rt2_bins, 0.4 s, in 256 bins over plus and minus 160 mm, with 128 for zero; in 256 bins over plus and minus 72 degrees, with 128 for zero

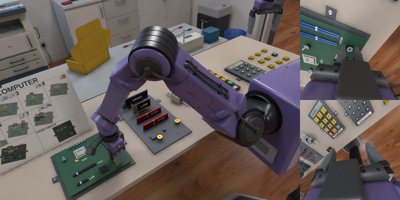R 421 -230 319, 0 0 -100, -39 -92 0, 94. L 349 532 25, -1 2 -100, -96 -27 0, 27. Base. Camera -205 612 718, 72 -32 -62, -46 -88 -8

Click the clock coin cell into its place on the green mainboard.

0 128 128 128 128 128 128 0 128 128 131 128 128 128 183 128 128 128
